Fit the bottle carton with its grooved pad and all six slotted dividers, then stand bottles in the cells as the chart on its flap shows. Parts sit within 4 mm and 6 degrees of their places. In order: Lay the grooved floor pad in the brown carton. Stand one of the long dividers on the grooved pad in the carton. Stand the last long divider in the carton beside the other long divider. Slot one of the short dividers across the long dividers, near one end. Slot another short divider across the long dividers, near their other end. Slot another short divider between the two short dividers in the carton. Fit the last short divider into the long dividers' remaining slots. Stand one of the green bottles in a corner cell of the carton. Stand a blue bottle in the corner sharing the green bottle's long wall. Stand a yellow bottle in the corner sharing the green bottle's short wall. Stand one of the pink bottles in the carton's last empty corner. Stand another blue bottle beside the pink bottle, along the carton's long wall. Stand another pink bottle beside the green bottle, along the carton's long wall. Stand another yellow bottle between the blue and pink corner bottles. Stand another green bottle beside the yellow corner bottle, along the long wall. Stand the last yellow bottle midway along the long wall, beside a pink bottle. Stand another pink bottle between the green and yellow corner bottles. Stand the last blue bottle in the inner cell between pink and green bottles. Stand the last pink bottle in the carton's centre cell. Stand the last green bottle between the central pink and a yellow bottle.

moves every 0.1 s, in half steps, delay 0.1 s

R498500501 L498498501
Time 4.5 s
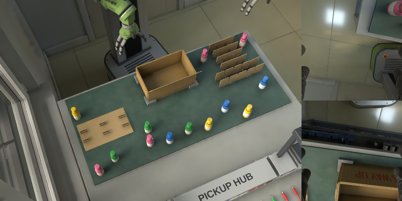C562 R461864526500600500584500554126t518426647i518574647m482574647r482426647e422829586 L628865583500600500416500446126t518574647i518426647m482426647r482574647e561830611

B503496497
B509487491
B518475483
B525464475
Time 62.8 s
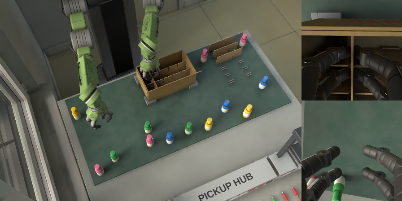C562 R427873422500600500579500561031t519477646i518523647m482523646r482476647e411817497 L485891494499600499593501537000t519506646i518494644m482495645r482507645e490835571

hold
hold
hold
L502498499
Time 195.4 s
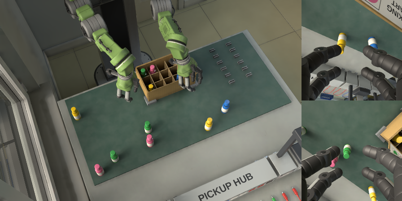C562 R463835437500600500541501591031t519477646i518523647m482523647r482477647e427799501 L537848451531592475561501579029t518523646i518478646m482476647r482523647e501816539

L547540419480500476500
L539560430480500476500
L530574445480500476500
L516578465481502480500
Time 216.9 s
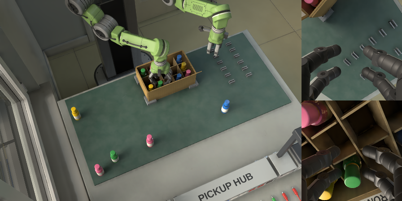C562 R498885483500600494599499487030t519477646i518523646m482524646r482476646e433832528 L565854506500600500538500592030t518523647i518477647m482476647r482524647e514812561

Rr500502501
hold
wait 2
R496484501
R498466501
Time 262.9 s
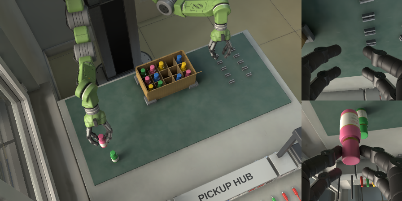C562 R432860397514586451596500529019t519482647i518517648m482523647r482476647e410838497 L574872510505592460599500514029t518523646i518477647m482476647r482524647e510843573

R551480594503476501500
R554482590502478499500
R557484589502480499500
R561484588502480499500
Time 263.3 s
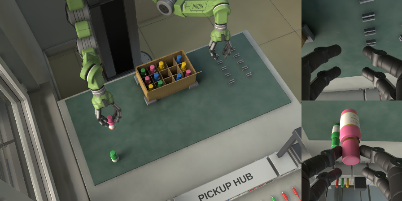C562 R443855418523586454589500545019t519482647i518517648m482523647r482476647e411843509 L574872510505592460599500514029t518523646i518477647m482476647r482524647e510843573

R564484584502480499500
R566486583502482499500
R568486583503484501500
R568488583503482501500e512494536 Le502502499
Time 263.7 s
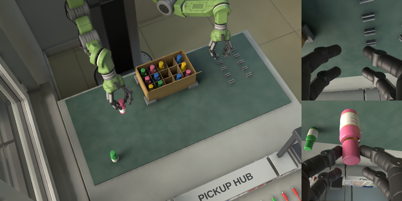C562 R456852437529586458582500557019t519482647i518517648m482523647r482476647e413845519 L574872510505592460599500514029t518523646i518477647m482476647r482524647e510843573

R570488582502482499500
R570492582502480499500
R569494580500480500500
R568496578500478500500
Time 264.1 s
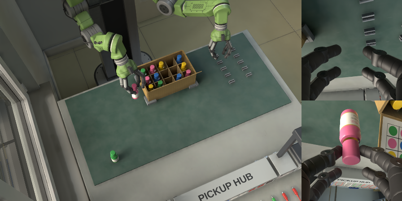C562 R472850455534587463574500568019t519482647i518517648m482523647r482476647e416844526 L574872510505592460599500514029t518523646i518477647m482476647r482524647e510843573

R571498579501476497500
R570500577501476497500
R570504577502474499500
R570506577502472499500
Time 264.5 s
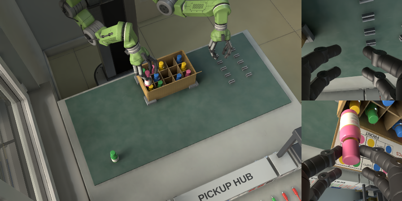C562 R487850472540586469561500579019t519482647i518517648m482523647r482476647e418845531 L574872510505592460599500514029t518523646i518477647m482476647r482524647e510843573

R569508574500474500500
R560508564500476500500
R547504552501480497500
R530504537501486497500
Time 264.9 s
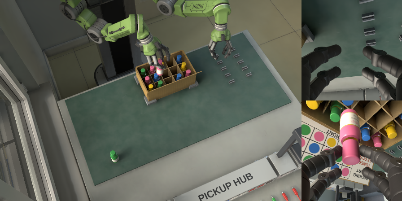C562 R502851488544587477545501589019t519482647i518517648m482523647r482476647e423845534 L574872510505592460599500514029t518523646i518477647m482476647r482524647e510843573

R517502521502492499500
R506500510502496499500
hold
hold
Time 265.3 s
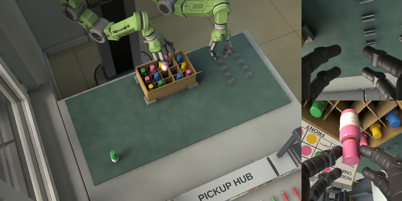C562 R508852494546587481539500592019t519482647i518517648m482523647r482476647e425845534 L574872510505592460599500514029t518523646i518477647m482476647r482524647e510843573

hold
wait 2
R496498500
hold
R496498500
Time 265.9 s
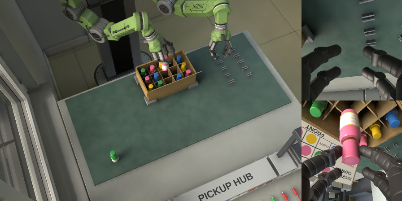C562 R507852494546587481538500592019t519482647i518517648m482523647r482476647e425845534 L574872510505592460599500514029t518523646i518477647m482476647r482524647e510843573

hold
hold
R498516501501500497500
R497536499503500497500
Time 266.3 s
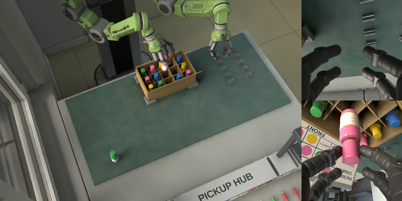C562 R507852494547586481538499592019t519482647i518517648m482523647r482476647e425845534 L574872510505592460599500514029t518523646i518477647m482476647r482524647e510843573

R497554499503500497500
R498564501
R496570501
R496570501
